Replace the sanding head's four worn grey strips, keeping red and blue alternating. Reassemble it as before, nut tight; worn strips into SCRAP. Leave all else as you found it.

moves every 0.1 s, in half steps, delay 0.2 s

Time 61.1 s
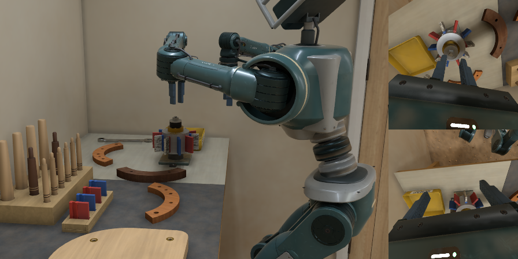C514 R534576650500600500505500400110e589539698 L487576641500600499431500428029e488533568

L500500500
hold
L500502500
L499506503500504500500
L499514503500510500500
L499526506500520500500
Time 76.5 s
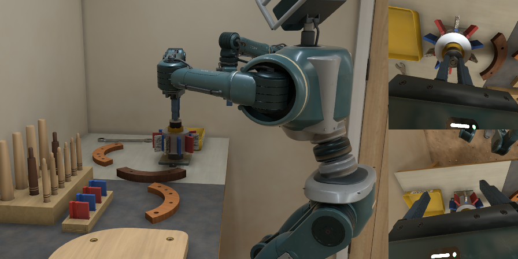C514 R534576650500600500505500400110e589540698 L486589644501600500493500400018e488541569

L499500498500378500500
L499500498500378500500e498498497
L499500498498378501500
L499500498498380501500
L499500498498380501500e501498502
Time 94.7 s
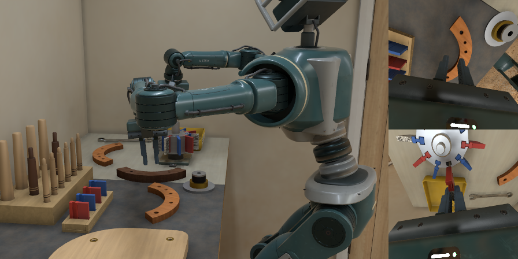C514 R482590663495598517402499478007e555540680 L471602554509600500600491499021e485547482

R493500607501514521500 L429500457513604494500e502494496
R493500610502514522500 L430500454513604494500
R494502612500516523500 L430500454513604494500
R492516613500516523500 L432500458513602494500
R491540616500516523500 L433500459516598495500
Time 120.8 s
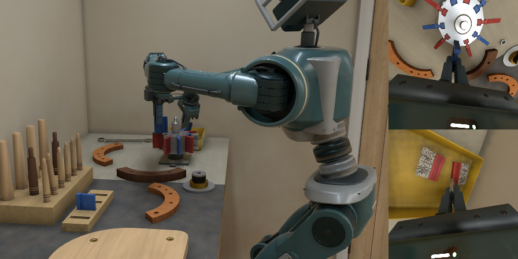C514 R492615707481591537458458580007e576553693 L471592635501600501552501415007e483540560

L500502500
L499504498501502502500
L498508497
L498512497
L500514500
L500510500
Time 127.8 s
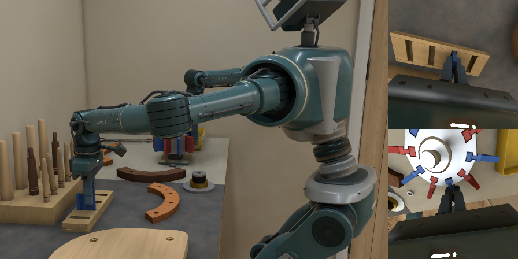C514 R504608641501600499509501600007e564555687 L436618521499600501491501400007e492548473

R498430523507498503500
R493456561516500507500
R489482593521498511500
R487502616524498513500
R486514626529496513500
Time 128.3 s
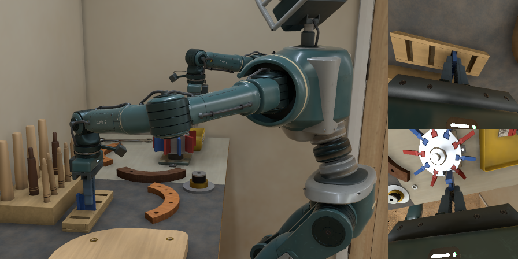C514 R504590647498600505508495600007e565546688 L436618521499600501491501400007e492548473

R486542630532496513500
R486568626529498513500
R487588609525498510500
R490592583520498509500
R494578548511498507500
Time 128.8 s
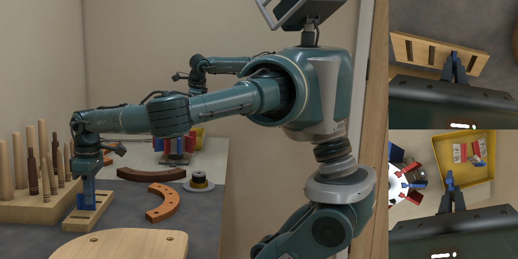C514 R500598680486595529507472596007e577548694 L436618521499600501491501400007e492548473

R497554518505498504500e504518500
R498526501e500502500
R501510497500500500517e497500499 Le500492500
hold
hold
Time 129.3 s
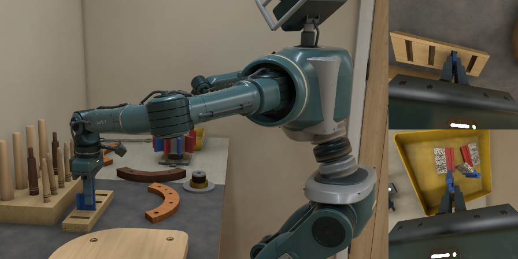C514 R499614692481591538507463593007e580553695 L436618521499600501491501400007e492548473

R499500498
hold
hold
R502496499
R504480491
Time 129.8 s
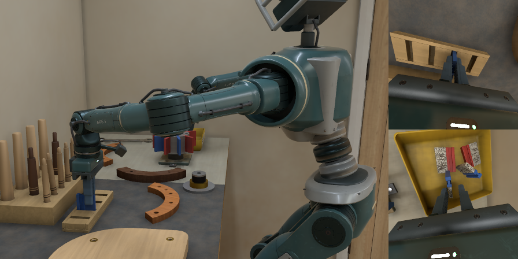C514 R499614692481591537507463593024e580554695 L436618521499600501491501400007e492547473

R508458483500500500540 L500498500
R510442475500500500540 L500490500
R512434462497500499540 L501476502
R520430434493500497540 L503448505
R527428406490500495540 L508420514
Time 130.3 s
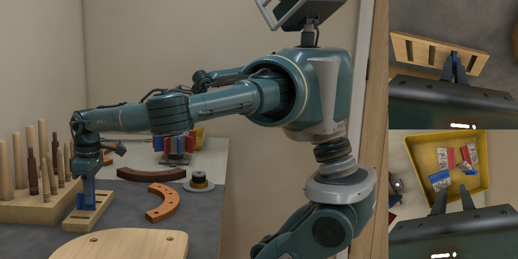C514 R500607688481591537507463593033e580551695 L436618521499600501491501400007e492547473

R532452389489500493540 L523406542
R533482381486500492540 L540406572
R533498379486500492540 L550428593
R535502378486500492500e451502474 L557454604
R532502377486500492500e447482471 L559480607
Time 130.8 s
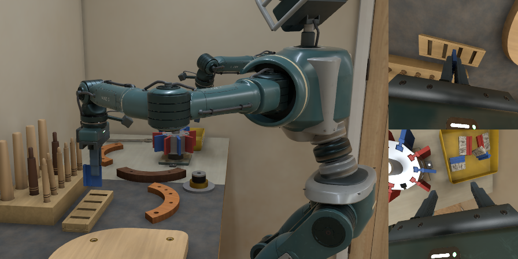C514 R507593664485594529506471596078e575546694 L441598530499600501491501400007e491544473

R533502379486500492500e444478466 L559494607e463490558
R533502379487500494500e444488459 L559502604502500499500e463492565
R533502379487500494500 L560500606e465492569
R533502379486500492500e438492449 L559500607e466494578
R533506379486500492500e439486443 L559500607e468496585
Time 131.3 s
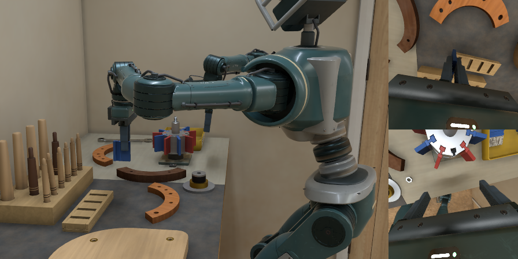C514 R516593632491598518504482598109e561543685 L457592558499600501491501400007e482541487

R534526380487500494500e441504438 L558502605e473496589
R533550381487500494500 L558502605e478494598
R530572388487500494500 L559500607
R526580402487500494500 L558498605
R520560434 L560500606502500499500
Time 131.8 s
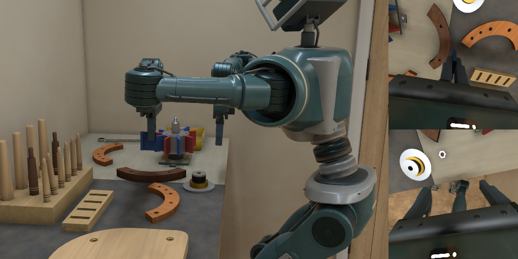C514 R525599599497600507504494600109e545545669 L472592586500600501491501400007e474539511

R510532466494500499500 L560500606
R503512489 L559500607e517494607
R499504498 L559500607
L558500605
L557500604
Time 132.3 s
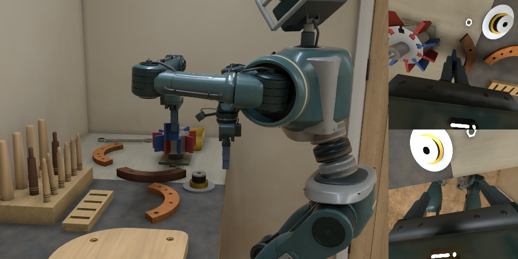C514 R530611584500600500504500600109e539554659 L489592615500600501491501400007e475539540

L552500592
L542500575e542498573
L524498546e528492542
L510498520
hold
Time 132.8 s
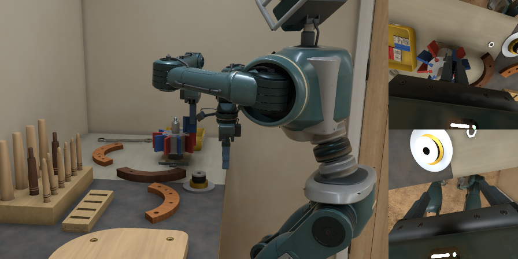C514 R530611584500600500504500600109e539554659 L503592640500600501492501400007e486539566

hold
L499506498499498498500
L499514498
L497518499499500498500
L500516500
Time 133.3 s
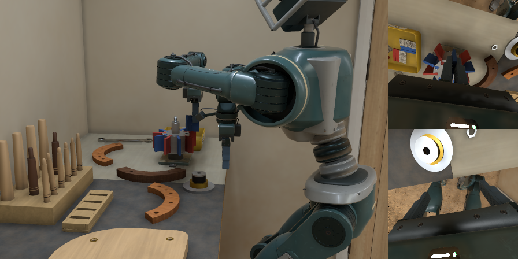C514 R530611584500600500504500600109e539554659 L504592642501600501492501400007e488539568

L500508500
hold
hold
L500508500
L500518500
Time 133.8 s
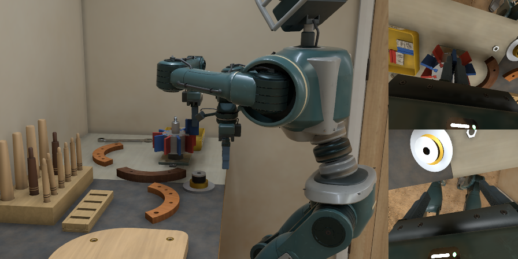C514 R529611584500600500504500600109e539554659 L504595642501600501492501400007e488540568

L502534499
L503548501
L503554501
L503550501
L503532501
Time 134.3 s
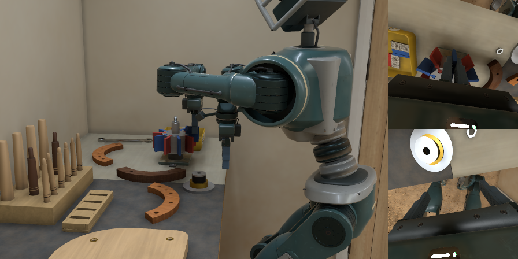C514 R529611584500600500504500600109e539554659 L504603642501600501492501400007e488544569

L503516501499500498514
hold
hold
hold
hold
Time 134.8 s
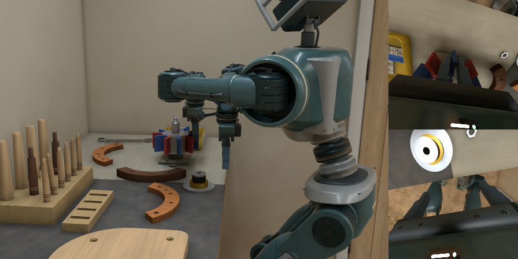C514 R530611584500600500504500600109e539554659 L504609642501600500492500400021e488548569

hold
L500498500
L500490500
L499476498
L497448495501494502500e492468491
L490420487500484500509e488452481
L474406462500454500500e476446461
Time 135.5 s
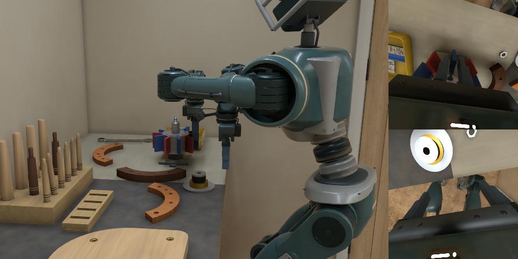C514 R530611584500600500504500600109e539554659 L504607642502600500492500400021e488547569

L457408437499424498500e465452435
L445430419499402498500e460460416
L440454410497390499500
L439478408497388499500
L436492408499386498500
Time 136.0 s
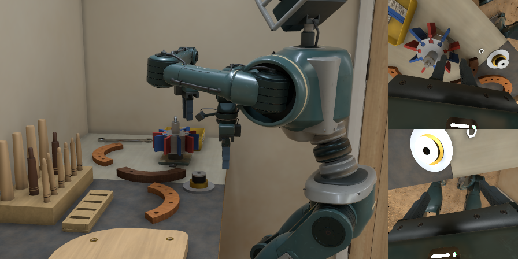C514 R529611584500600500504500600109e539554659 L496585630501600501542501409030e481535556

R489500497 L435500406497386499500e479496400
R473500491 L438502407497386499500e487490407
R441500480 L439500408497386499500e493494405
R415500472 L438502407497386499500e499496411
R412502472 L437502409497388499500
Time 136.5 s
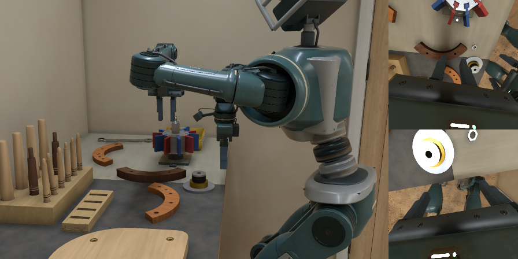C514 R527611583500600500504500600109e539554658 L479582606501600501599499490030e474532530

R427504477 L443500415497394499500
R456506485 L456498436497420499500
R481506493 L472500458499448498500
L486500481500474500500
hold
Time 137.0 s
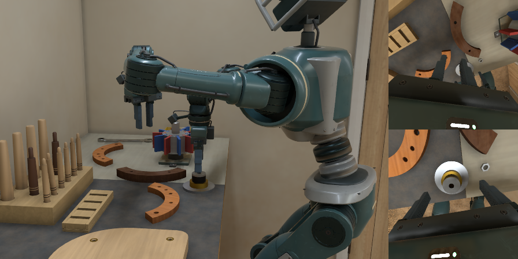C514 R508612577501600500504500600109e534554648 L464583584501600501567498575030e475533509

L500500500
hold
hold
R503508498 L476502496498500501500
R507518496502500499500 L457502491498500504500
R505538497 L465502493
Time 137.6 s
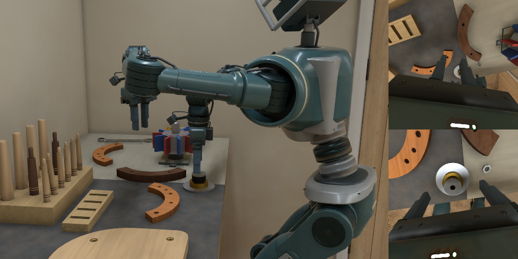C514 R508612577500600500504500600109e534554648 L462583581501600501557498582030e476533507

R502556499
R500564500
R500562500
R500544500
R500522500500500500478
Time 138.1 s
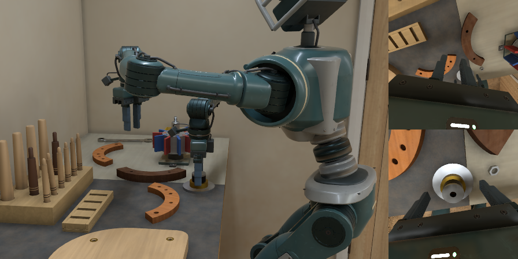C514 R509623577501600501504499600109e535559646 L456583580500600500557500582030e475533507

R500508500
hold
hold
hold
hold
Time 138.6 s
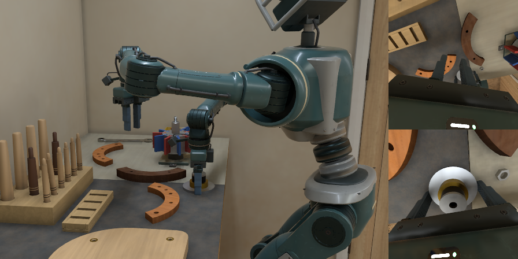C514 R509630576501600500504500600099e535563646 L456583580500600500557500582030e475533507

R499500503
R499494503
R499486503
R498462504
R496438509498498501500
R489420532498496501500
R481414556500494500500
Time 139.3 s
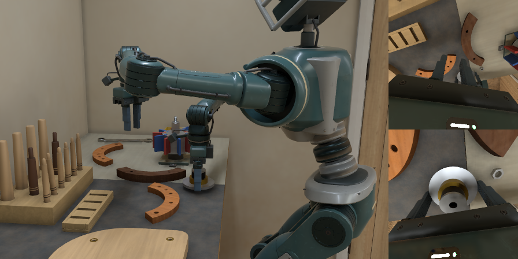C514 R508625577501600500504499600099e535561646 L456583580500600500557500582030e475533507

R473416578500490500500
R469418592500488500500
R467416600500490500500
R466416598500490500500
R468418597500488500500
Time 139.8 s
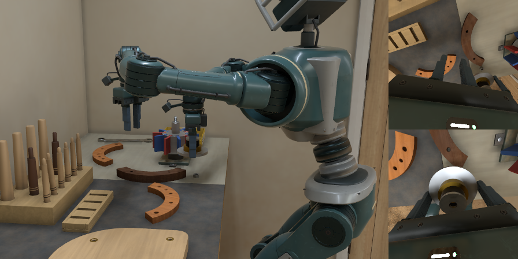C514 R502604596500600500496500600099e539549659 L456583580500600500557500582030e475533507

R468420597500488500500
R469430599500490500500
R468446597500490500500
R468466597501488502500
R470484593501488502500
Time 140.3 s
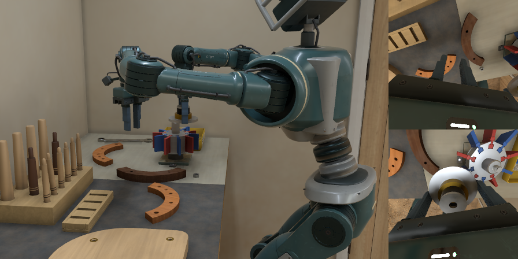C514 R494584622501600499486501599099e547539672 L456583580500600500557500582030e475533507

R475500578500490500500
R480508559500494500500
R489514532
R496516512
R498510501
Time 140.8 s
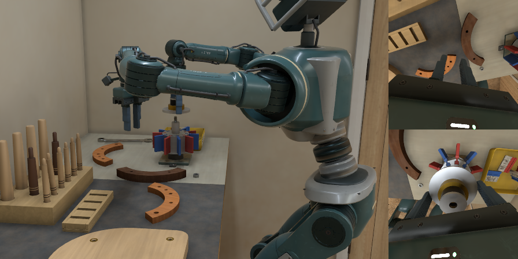C514 R487583642500600499478501597099e553538678 L456583580500600500557500582030e475533507

hold
hold
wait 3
R501496497
hold
hold
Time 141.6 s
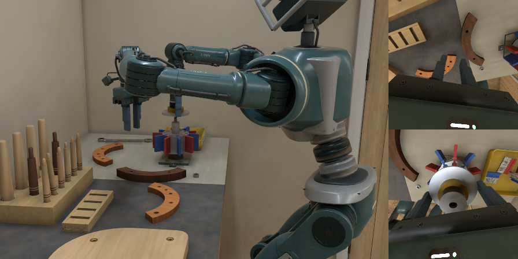C514 R487585643500600500478500597099e553539678 L456583580500600500557500582030e475533507

hold
R500500500502498499500 L512500504
R500506500 L528500511e500492504
R500520500 L557502524e498492513
R501534502 L584506538e497490525
R501536502 L604530547
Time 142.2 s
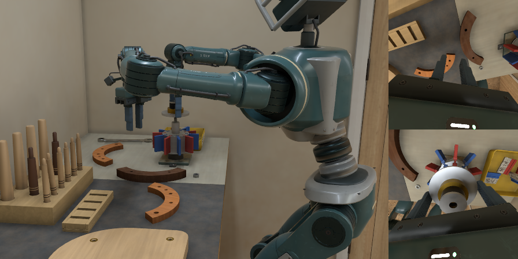C514 R486586643501600500477500597099e552540678 L459583581500600500557500582030e475533508

R500534500 L610556550
R500530500 L612582549
R500530500 L611596547
R500530500 L605596546
R502530499 L593584541
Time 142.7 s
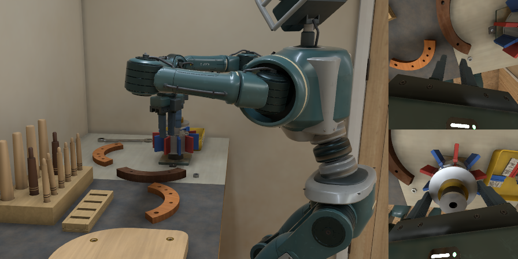C514 R487596643501600500477500597099e553544678 L485594593499600500557501582030e474535519

R502522499 L564556528e503528555
R500514500500500500511 L534530514e503510528
L514510503
L503502501
hold
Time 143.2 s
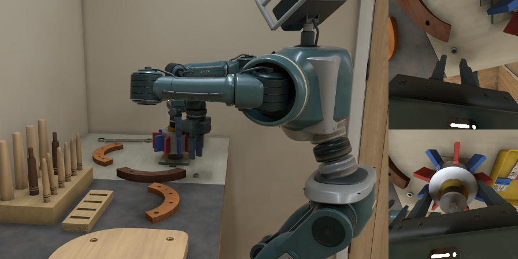C514 R487603643500600500477500597102e553548678 L505613602500600499557501582030e474544535

hold
L500500500
hold
R500490500
R500474500
R501444502
R506422506
